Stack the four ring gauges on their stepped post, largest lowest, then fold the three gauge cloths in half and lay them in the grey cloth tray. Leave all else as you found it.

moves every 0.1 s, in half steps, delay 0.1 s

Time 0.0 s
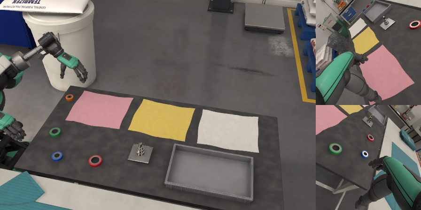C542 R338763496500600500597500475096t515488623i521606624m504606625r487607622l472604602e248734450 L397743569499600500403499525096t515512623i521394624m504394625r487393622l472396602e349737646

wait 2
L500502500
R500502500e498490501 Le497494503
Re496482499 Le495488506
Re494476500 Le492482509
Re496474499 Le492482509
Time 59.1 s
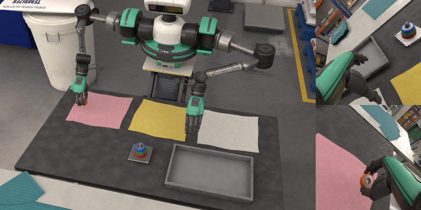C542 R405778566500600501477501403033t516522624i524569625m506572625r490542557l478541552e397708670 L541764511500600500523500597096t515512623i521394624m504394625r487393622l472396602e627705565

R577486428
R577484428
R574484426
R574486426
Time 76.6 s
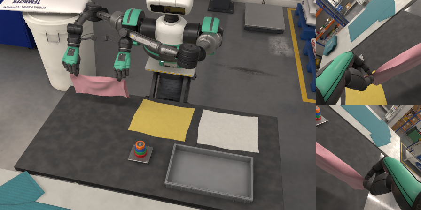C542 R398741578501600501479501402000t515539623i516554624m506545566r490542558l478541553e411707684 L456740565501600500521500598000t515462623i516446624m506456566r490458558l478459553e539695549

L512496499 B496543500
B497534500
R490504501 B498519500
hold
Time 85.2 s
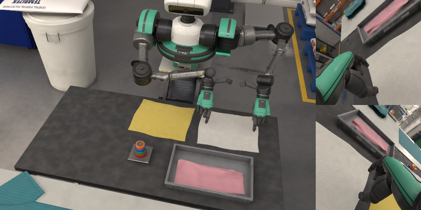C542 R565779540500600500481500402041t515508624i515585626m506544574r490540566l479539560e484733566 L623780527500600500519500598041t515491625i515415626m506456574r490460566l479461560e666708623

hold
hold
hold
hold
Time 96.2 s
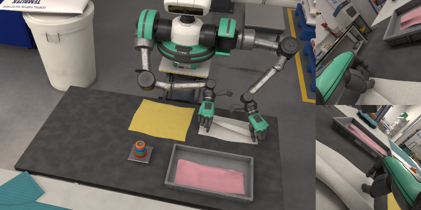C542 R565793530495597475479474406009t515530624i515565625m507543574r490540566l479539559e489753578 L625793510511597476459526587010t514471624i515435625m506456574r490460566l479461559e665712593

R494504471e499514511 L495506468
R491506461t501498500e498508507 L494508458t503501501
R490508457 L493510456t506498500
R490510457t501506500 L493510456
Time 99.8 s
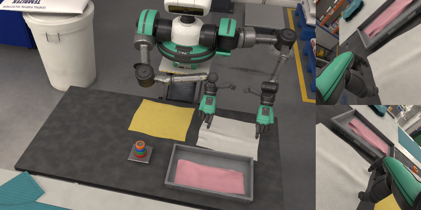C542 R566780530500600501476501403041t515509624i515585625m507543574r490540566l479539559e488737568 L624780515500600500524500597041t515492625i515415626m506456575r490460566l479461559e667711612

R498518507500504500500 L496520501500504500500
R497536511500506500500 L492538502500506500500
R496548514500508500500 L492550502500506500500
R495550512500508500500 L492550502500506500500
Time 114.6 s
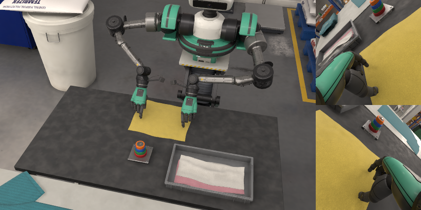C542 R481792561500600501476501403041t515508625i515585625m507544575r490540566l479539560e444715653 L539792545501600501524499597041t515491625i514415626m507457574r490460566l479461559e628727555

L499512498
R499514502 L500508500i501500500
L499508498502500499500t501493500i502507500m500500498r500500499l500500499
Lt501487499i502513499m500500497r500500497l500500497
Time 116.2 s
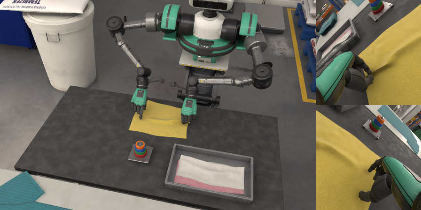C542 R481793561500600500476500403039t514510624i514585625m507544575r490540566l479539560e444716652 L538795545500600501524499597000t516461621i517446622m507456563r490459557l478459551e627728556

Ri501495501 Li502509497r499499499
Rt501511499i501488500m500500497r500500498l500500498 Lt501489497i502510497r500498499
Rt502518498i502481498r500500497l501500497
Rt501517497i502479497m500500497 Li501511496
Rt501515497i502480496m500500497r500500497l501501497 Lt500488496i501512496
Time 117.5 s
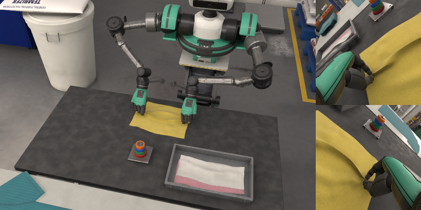C542 R481794561500600501476501403000t516539621i517555622m507544564r491541557l479541552e444716652 L538795545500600501524499597000t516461623i517447624m507455563r490457556l478458551e628728556

Rt501510497
Rr499501499 Lt501485494i502514494
Ri502489496r500502499
R498502501i502491497 L500502500t501487495i502512495
R498488501t500507498i501493498 L502488499t501490497i502509497
R499472502t500505499i501495499 L502472499t500492497i501507497
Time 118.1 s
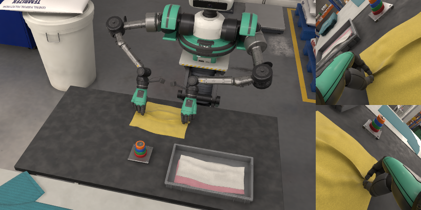C542 R481793561500600501476501403000t516539622i517555623m507545562r490543556l478541551e444716652 L538794545500600501524499597000t516461623i516446624m507455563r490457556l478458551e627728556

R501454502t500503499i500496499 L500450500t500493498i501506498
R500444500t500502500i500497500 L499440502t500494498
R500446500 L500442500i501505499e502470493
R500458500i500498500m500500501r500499501 L500454500t500495499i500504499r500500501l500500501
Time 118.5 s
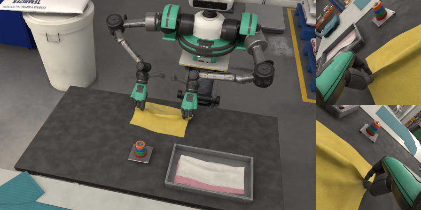C542 R481784561500600501476501403000t516539623i516554624m507545562r490543556l478541551e443713655 L538784545500600501524499597000t515461623i516446624m507455563r490457556l478458551e628724555

R500476500 L500474500m500500501
Rm500500502l500500501 L500490500
Rt500502500r500500501 Li501504499m500500502r500501501l501500501
Ll501501501
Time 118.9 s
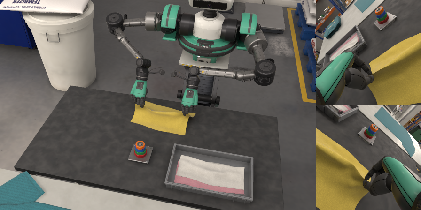C542 R481780561501600501476501403000t516539623i516554624m507545564r490542557l478541552e443712656 L538780545500600501524499597000t515461624i516446625m507455564r490457557l478458552e629721554

Rm500500501r500500501l501499501
Lr500500501
Rt500502499i501497499 Ll500500501
R501504502m499499501r500500501 L501504504t500496499m500500501
R503518512t500498500i500501500m499500502r500499502l500500502 L503518512t500500499i500499499m500500502r500500502l500500502
R506530521t499493501i499507501m500497505r500499504l500499504 L506532519t500507500i499493500m499501507r500502504l501502503
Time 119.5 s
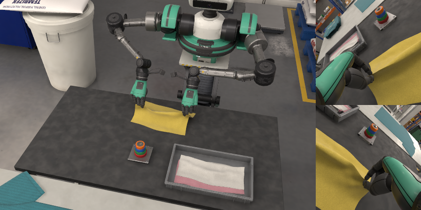C542 R481780561500600501476501403000t516539623i517554624m506544566r490542558l479540553e443712656 L538780546500600501524499597000t515461624i517446625m507455566r490458559l478459553e629721554

R507534523t499490501i498511501m500499507r500500504l500499503 L505536524t499510500i498490500m499500505r500501503l501502504
R504528520m500500506r499500504l501498503 L504530520t500509501i499491501m500499504r500500502
R501518512r500500502l501499503 L503518512m500500502r500500502
Rr500500502l500500502 Lr500500502l500500502
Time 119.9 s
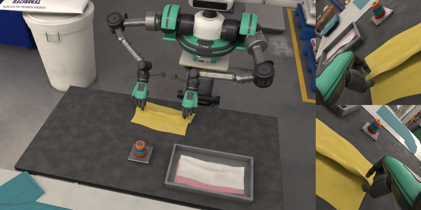C542 R482787566500600501476501403009t515530624i515564625m506543573r490541563l479539557e444713658 L539787550500600501524499597010t515470624i516436625m506455572r490459563l479461557e629725555

Rm500500501r500500502 Lt500501500m500501501r500500502
R502494499r500499501l500501501 L500494500m500501501r500500502
R500480500r500499501 L500480500l500500501
R499464496 L499462496m500500501r500501501e501478496
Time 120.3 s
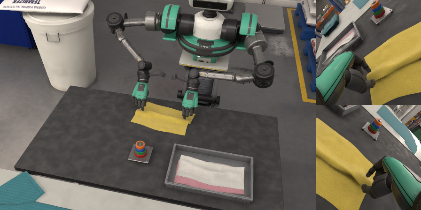C542 R482786566500600501476501403011t515529624i515565625m506543574r490541565l479539559e444713658 L539786550500600501524499597011t515471624i516435625m506456574r490459565l479461559e629725555

R496450485 L496450485e502470493
R491450469 L493450469
R487468450 L489468449
R486486439501500502500 L485484440
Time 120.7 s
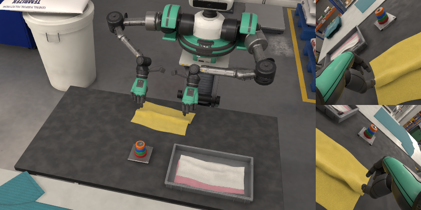C542 R481777562501600501476501403011t515529624i515565625m506543574r490540566l479539560e444711658 L538777545500600501524499597011t515472624i516435625m506456574r490460566l479461560e629720554

R489496447 L487494448
R491496463 L490496465
L496498485
R498498499498500501500 L499498498
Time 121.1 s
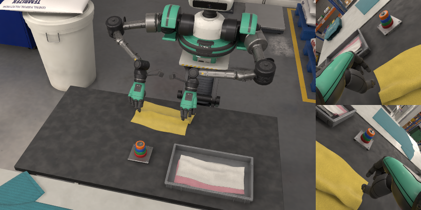C542 R479776552500600501476501403011t515529624i515565625m506543574r490541566l479539560e443714649 L536776536500600501524499597011t515472624i516435625m506456574r490460566l479461560e628719554

R501500502
hold
hold
R498508499494502502500 L498510499492502502500
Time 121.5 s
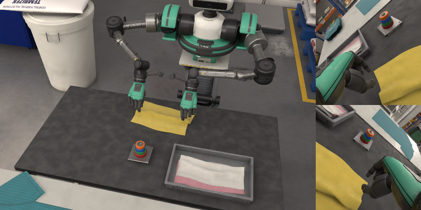C542 R479776552500600501476501403011t515529624i515565625m506543574r490541566l479539560e443714649 L536776536500600501524499597011t515472624i516435625m506456574r490460566l479461560e628719554

R498518499485504504500 L494520500485504504500e498504501
R496528499476506505500 L490532503477506507500
R496532499473508506500 L486536502473508508500
R498536499476506505500 L488540501477508507500
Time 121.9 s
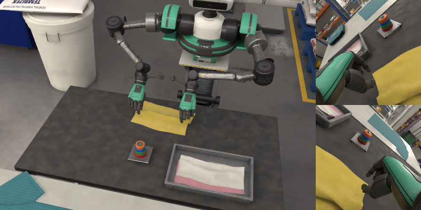C542 R477780551496599489473488405011t515529624i515565625m506543574r490540566l479539560e444715651 L534781535497599489527512596011t515472624i516435625m506456574r490460566l479461560e627721554

R499536498483504505500 L492538500483506505500
R499536498488502503500e500506494 L496538499488502503500
R500534500492502502500 L498536501492500502500
R498532501 L500534500
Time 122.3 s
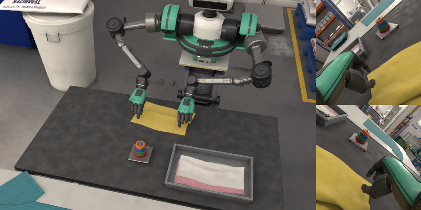C542 R477787550493597479471477407011t515529624i515565625m506543574r490540566l479539560e444717651 L532788535493597478530523593011t515472624i516435625m506456574r490460566l479461560e626726555

R501532502 L500530500
R500518500 L500520500e496504501
hold
Li499500500
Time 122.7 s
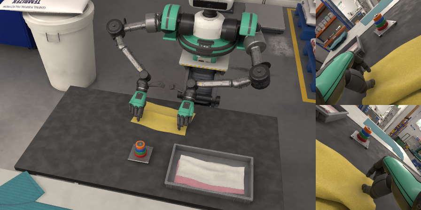C542 R477792550492597477471476408010t514529624i515565625m506543574r490540566l479539560e444718649 L532793535493597477530524592010t515471624i516435625m506456574r490460566l479461560e625728556

Rt501498501
R499504496 L499504496
R494504487 L496504485t501502501
R491504476 L492504471
R487506468 L491506461500500500500
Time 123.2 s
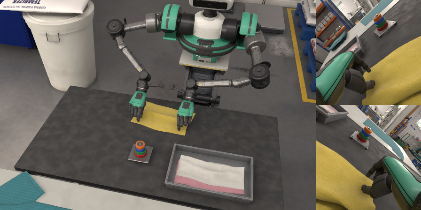C542 R477792549492597477471476408014t514526625i515565625m506543574r490540566l479539560e444719649 L532793534493597477530524592014t514475625i515435626m506456574r490460566l479461560e625728556

R485508463 L488508458
R484510461t502507499 L490508457t502494499
R484510461t502509499 L490508457t502492499e489496499
R485510463t502511498 L488508458t501492498e489494499
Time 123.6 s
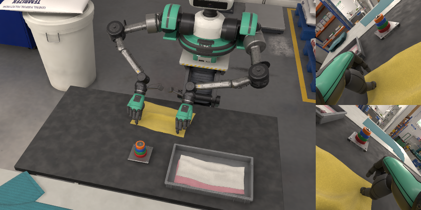C542 R475791544493597478470476407019t514520625i515565625m506543574r490540566l479539560e445720645 L530793528493597477530524592017t515477625i515435626m506456574r490460566l479461560e623728556

R485510463t502511498 L488506458t501492498
R486510465t501508499 L488506460
R488506466t500506499 L487502464
R488506466 L488500466t500498500
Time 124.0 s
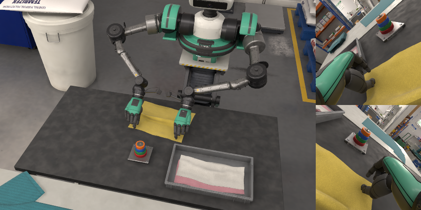C542 R472792537493597478470477407012t516527625i515565625m506543574r490540566l479539560e445721641 L527794520493597477530524592009t516469624i515435626m506456574r490460566l479461560e621727555

R487506468 L489500468t499500500
R490504480t500505499 L494500479t499503501
R495502491 L498498492
R499484496t499503500 L499480498t500503501
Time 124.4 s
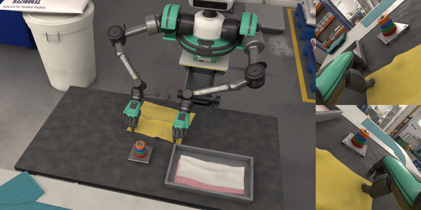C542 R471792532493597478470476407009t516531624i515565625m506543574r490540566l479539560e446722638 L526793514493597477530524592009t515470624i515435626m506456574r490460566l479461560e619727556

R500462500 L501460502e507476494
R503446510502500499500t499498501 L505446509502500499500e512468490
R507446523506500498500t500494501i500502500 L511446522506500498500t500502500i500498500e519468492
R518460549513500496500t500489500i500508500 L521460544513500496500t500508500i500492500e526476495
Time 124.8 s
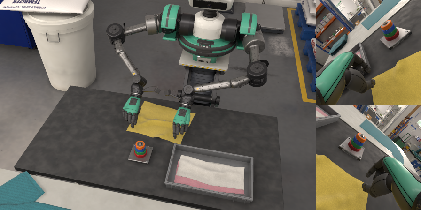C542 R471785533493597478470477407008t515531624i515565625m506543574r490540566l479539560e445720639 L526785515493597478530523593011t515472625i515435626m506456574r490460566l479461560e620723554

R526476574521502494500t500485500i500513500 L531474562521502494500t500513500i500487500e530480497
R530492587525502493500t500483500i500516500 L538488572524502491500t500516500i500484500e530486497
R530492583523500493500t500487500i500512500 L535490571524500491500t500513500i500488500
R524496568521500494500 L528494559521500492500
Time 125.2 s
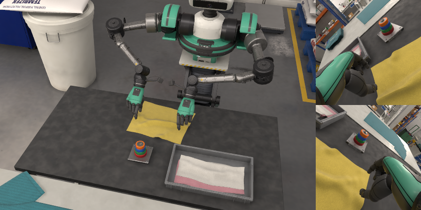C542 R477780548497600492468491406034t515513625i515581626m506543574r490540566l479539560e444715647 L533780529497600492531509595034t515487625i515419626m506456574r490460566l479461560e626719554

R516496547515500496500 L520494540515502496500
R509500524510500497500 L511498522
R505500509
L501500502
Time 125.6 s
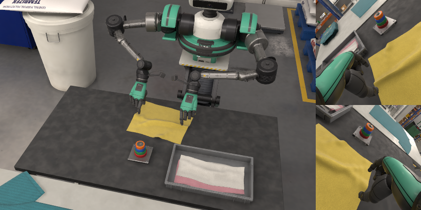C542 R480780557500600500468500405040t515509624i515585626m506543574r490540566l479539560e443713651 L536780536499600500532500595041t515492625i515415626m506456574r490460566l479461560e630718554

hold
R500502500 L500502500
R498516501 L497520503
R495534504500502500500 L494538508
R493546506 L493550510
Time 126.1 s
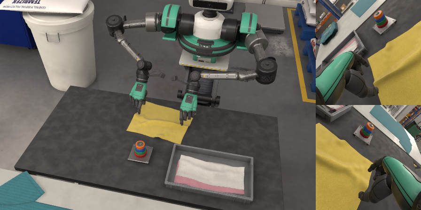C542 R480781557500600501468501405040t515509624i515585626m506543574r490540566l479539560e443714651 L536781537500600500532500595042t515492625i515415626m506456574r490460566l479461560e630719554

R495548506 L494552508499502498500e487520504
R497538503 L495542506e488514503
R498528501 L499530502e494510502
R498524501 L501526502
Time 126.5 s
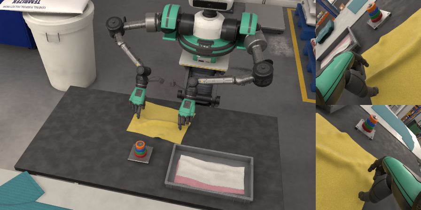C542 R479789558500600501468501405040t515509624i515585626m506543574r490540566l479539560e444716650 L535790538501600500533499594042t515492625i515415626m506456574r490460566l479461560e627723555

R500522500 L501524502
R501514502 L500514500
R501510502500502500500
L500508500502500499500t500499500
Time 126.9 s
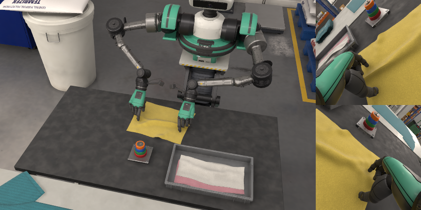C542 R478793558499600500468500405040t515509624i515585625m506543574r490540566l479539560e444717650 L535794539500600500533500594041t515492625i515415625m506456574r490460566l479461560e626725555

hold
Rt501504500i500498500 Lt500498500i500502500
R501508502t501506500i500495500 Lt501496500i501505500
R502508501 L498508499
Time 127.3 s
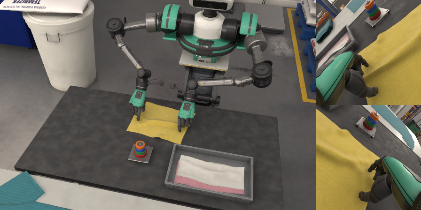C542 R478793558500600500467500406040t514509624i515585625m506543574r490540566l479539560e444717649 L535794539500600500533500594041t514492625i514415625m506456574r490460566l479461560e626725555

R502506499i500495500
Li501505500
Ri501495500 Lt501496500i501505500
Rt502500500i501495500 Lt501501500
Ri501495500 Li501505500
Ri501495500 Li501506500
